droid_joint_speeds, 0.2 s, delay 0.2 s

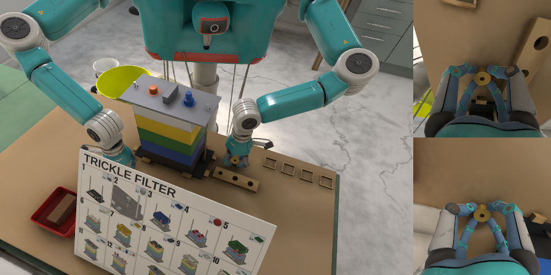R joints 65 50 -88 92 77 -64 -72, 453 -247 34, 0 0 -100, -65 76 0, 29, tips 0 -21 123, 21 0 123, 0 21 123, -21 0 123. L joints 67 34 -88 99 -112 71 116, 388 110 32, 1 0 -100, 83 56 0, 29, tips 0 21 123, 21 0 123, 0 -21 123, -21 0 123. Torso joints 481. Base. Camera 860 -15 702, -65 3 -76, -1 100 5

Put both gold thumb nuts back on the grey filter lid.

[0.00, 0.00, 0.00, 0.00, 0.00, 0.00, 0.00, 0.82, 0.000, 0.000, 0.000, 0.000, 0.000, 0.002, 0.000, 0.000, 0.000, 0.000, 0.000, 0.000, 0.00, 0.00, 0.00, 0.00, 0.00, 0.00, 0.00, 0.80, 0.000, 0.000, 0.000, 0.000, 0.000, 0.000, 0.000, 0.008, -0.002, 0.000, 0.000, 0.000, 0.000, 0.000, 0.000, 0.00]
